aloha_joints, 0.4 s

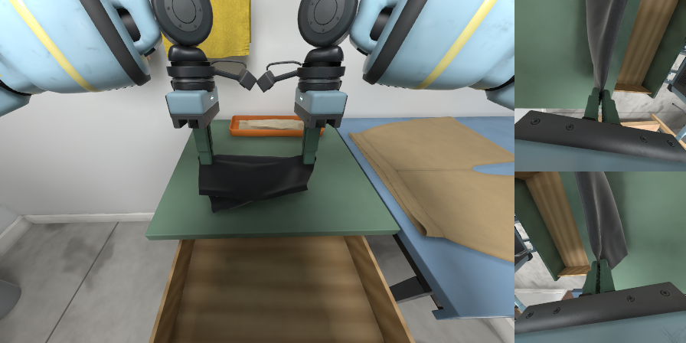R joints 145 23 -91 86 119 -105 -25, 503 -101 936, -24 -2 -97, 97 2 -24, 3. L joints 143 24 -88 87 117 -105 -23, 502 99 937, -23 0 -97, -97 1 23, 7. Torso joints 252. Base. Head 0 45. Camera 241 0 1154, 71 0 -71, 0 -100 0
[2.499, 0.413, -1.536, 1.512, 2.046, -1.831, -0.408, 0.07, 2.529, 0.404, -1.586, 1.498, 2.071, -1.826, -0.440, 0.03, 0.252, 0.000, 0.000, 0.000, -0.002, 0.786]

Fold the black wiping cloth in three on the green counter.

[2.409, 0.350, -1.570, 1.341, 1.998, -1.839, -0.530, 0.04, 2.446, 0.341, -1.636, 1.323, 2.043, -1.822, -0.570, 0.00, 0.253, 0.000, 0.000, 0.000, -0.003, 0.783]
